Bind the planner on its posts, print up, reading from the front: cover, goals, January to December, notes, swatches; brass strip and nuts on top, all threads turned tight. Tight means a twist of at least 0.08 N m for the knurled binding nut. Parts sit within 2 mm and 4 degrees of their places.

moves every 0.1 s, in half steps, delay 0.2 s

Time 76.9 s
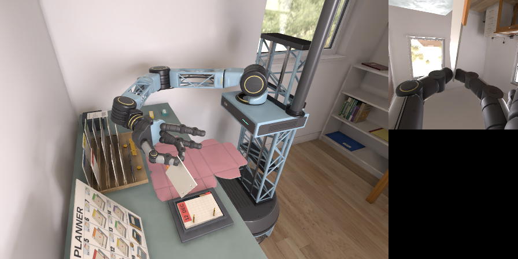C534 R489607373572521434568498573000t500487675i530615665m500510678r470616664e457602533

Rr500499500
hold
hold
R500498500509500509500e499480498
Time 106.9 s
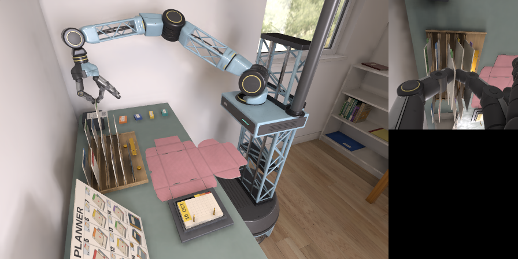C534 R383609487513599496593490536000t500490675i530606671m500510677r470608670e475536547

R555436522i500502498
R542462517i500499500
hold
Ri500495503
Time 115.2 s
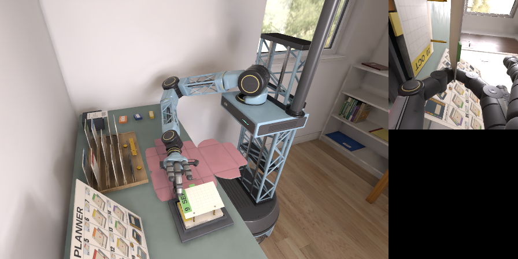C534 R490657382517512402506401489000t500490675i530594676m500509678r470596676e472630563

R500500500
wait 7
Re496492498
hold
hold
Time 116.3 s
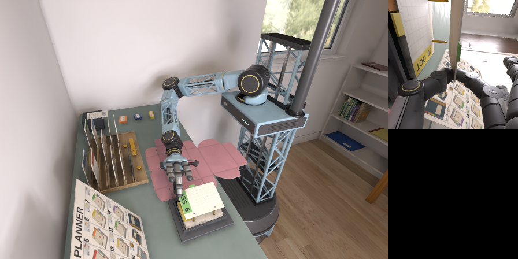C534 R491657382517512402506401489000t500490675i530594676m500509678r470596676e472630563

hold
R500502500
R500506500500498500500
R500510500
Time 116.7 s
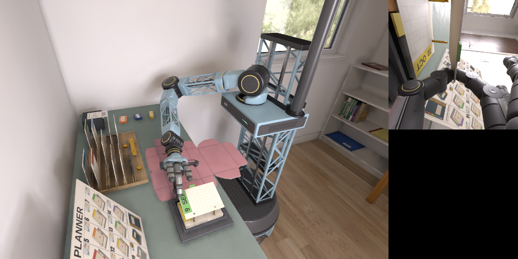C534 R491657382517512402506401489000t500490675i530594676m500509678r470596676e472629563

R500512500
R500512500e500504497
R497514500e499502496
R499512498504500502500e497494495
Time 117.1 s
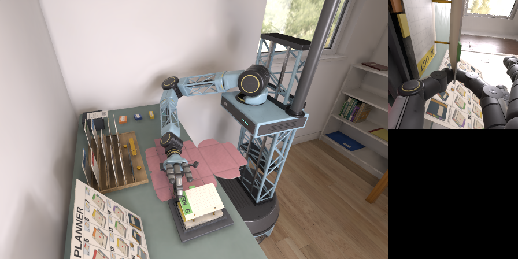C534 R491660382518512402506401489000t500490675i530594676m500509678r470596676e472630563

R502508499508500504500e491480494
R503506500508500504500e488472494
R502506499508500504500
R500502497506500501500
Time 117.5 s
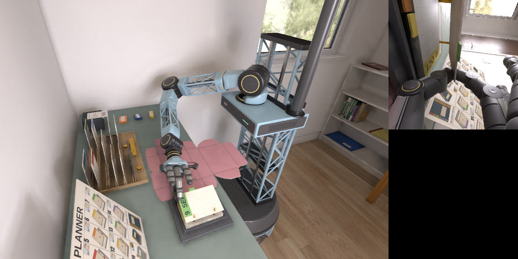C534 R491662381518515403508401487000t500490675i530594676m500509678r470596676e471628562

R500500500
hold
hold
R499498498t500514493m500477488r500499500
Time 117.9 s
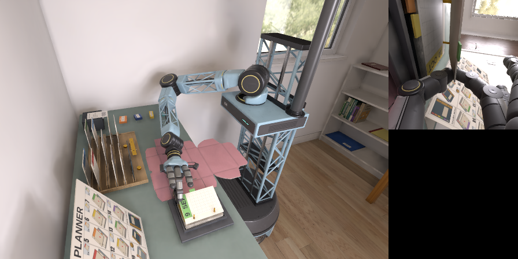C534 R491662381517519403509402483000t500490675i530594676m500509678r470596676e469624561

Rt500505498m500492497
R496496498t500499500m500500501r500501500
R489494495m500501500r500501500
R470496489
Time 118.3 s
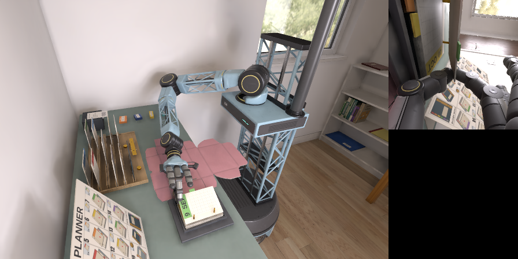C534 R490662381517519403509402483000t500489675i530594676m500511678r470595676e469624560

R457496484501500502500t500500499m500500499
R464480491503494508500t500497500i500504498m500502500r500503498
R478462501507488513500i500514493r500514492
R489450508508484514500t500496501i500517491m500502500r500520488e478376479
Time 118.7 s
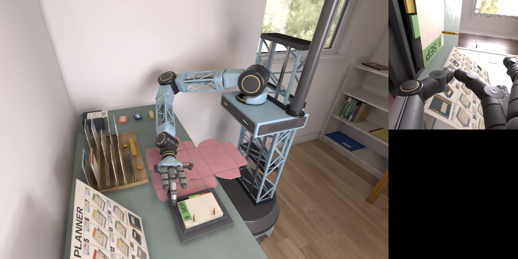C534 R484661379518519404510402482000t500489675i530594676m500511678r470596676e467620558

R493448510509482516500i500516490r500516490
R497446512509480516500i500515489r500514489
R493444515508478519500i500512491r500510492e499374478
R487446519510476520500i500508494e507384483
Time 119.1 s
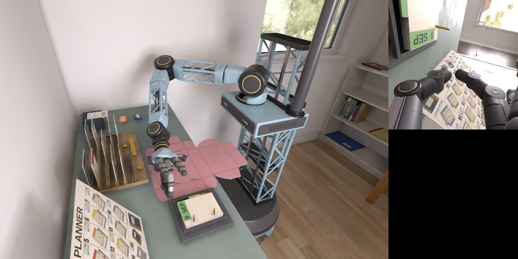C534 R482649381528528408525406478005t500485676i530615664m500514678r470617663e462588553

R479452525512476521500i500505496r500504497e512386479
R473460527514474522500e516388474
R468468531515472524500
R462474532512474523500
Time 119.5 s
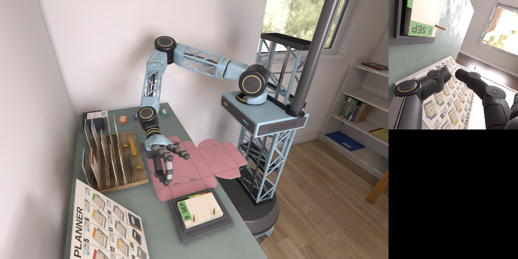C534 R478639386538541417543413477006t500485676i530624658m500514678r470625657e465564549

R458478535512474523500
R456482539514474522500
R455484537514472522500
R455486537514472522500
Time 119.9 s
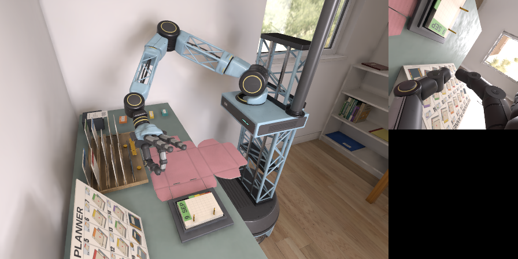C534 R469635394544555429562424480006t500485676i530624657m500514678r470624657e469547544

R454488538514474522500
R454486538515474524500
R455486537515474524500
R455486537514474522500
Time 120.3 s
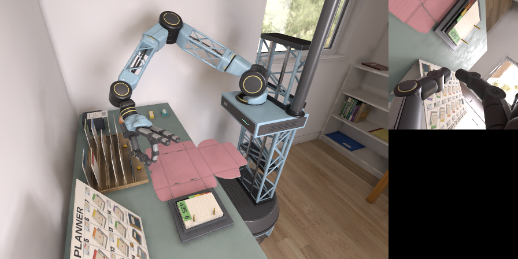C534 R461632402546567442575436486006t500485676i530624657m500514678r470624657e471540540

R456488539512474523500
R455488537513474525500
R457488536515474524500
R457488536514474522500
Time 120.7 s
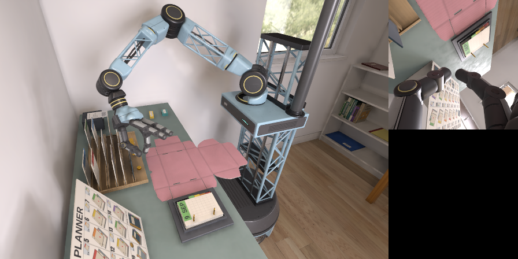C534 R450629412542581459588453498006t500485676i530624657m500514678r470624657e474531533

R456488539514472522500
R456488539515472524500
R458488538515474524500
R456490539513474525500
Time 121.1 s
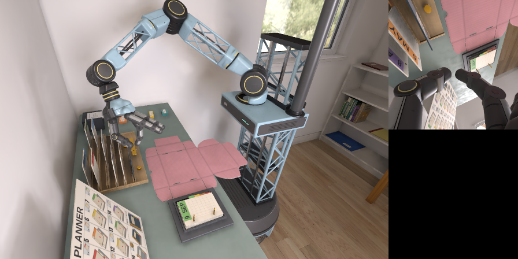C534 R440626420534591475594468512006t500485676i530624657m500514678r470624657e477526529

R454492538513474525500
R451494535515474524500
R439508524512476521500
R426524514510480517500
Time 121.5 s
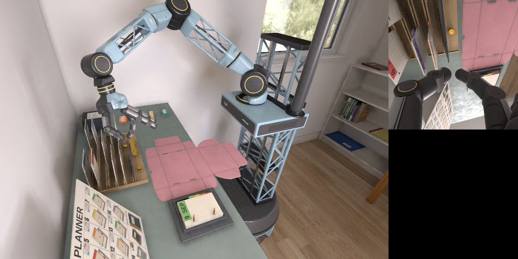C534 R432624428523596487595481526006t500485676i530624657m500514678r470624657e479522526

R430536501507488513500
R443536489
R467526489
R487516495t500499500
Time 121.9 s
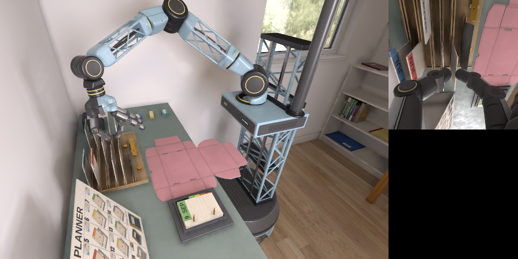C534 R416629429514599495592489537006t500485676i530624657m500514678r470624657e475526519

hold
hold
R500516500
R500532500
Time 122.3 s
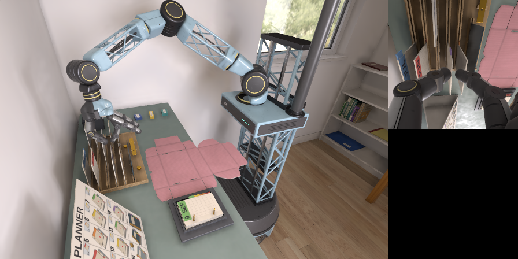C534 R415631429513599496593489536006t500484676i530624657m500514678r470624657e474528518

R500542497
R502540499
R501532502
R500522500
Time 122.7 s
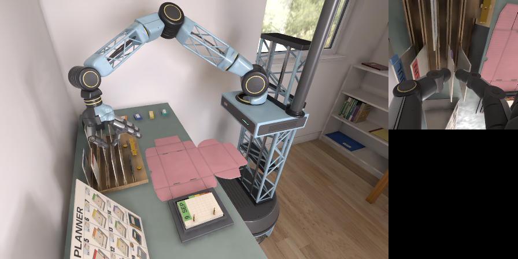C534 R415637428513599496593489536007t500484676i530624657m500514678r470624657e473530518

R500510500
Rm500501500
hold
hold
R502506499t500503500m500498501
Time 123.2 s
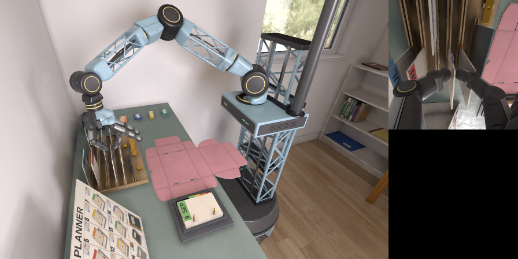C534 R415641428514599496593489536006t500484676i530624657m500513677r470624657e471532517

R502508499t500505500m500497501
Rm500496500
Rt500505500m500495500
R501498502t500503498m500496498
R503490500t500510495i500494505m500485493r500497503
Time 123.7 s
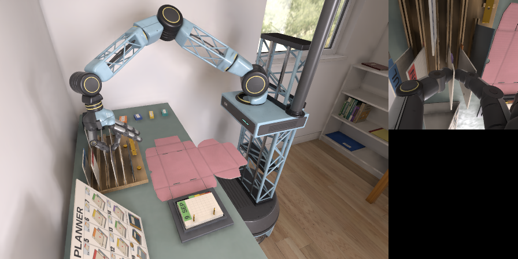C534 R414641428514599496593489536000t500487676i530624657m500510678r470624657e471533517

R503468500t500516491i500493506m500476486r500493506
R500444500t500517491i500492506m500474485r500492506
R498422501t500517492i500492506m500474486r500492506
R498410501500498500500i500492506r500492506
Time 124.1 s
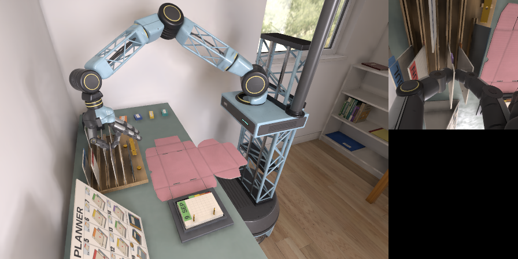C534 R415637428513599495593489536000t500489675i530619662m500508677r470620661e472531517

R500400500i500492505r500492505
R502400499i500492505r500492505e523468501
R508404501i500492505r500492505e524468503
R515406507i500492505r500492505e529462506
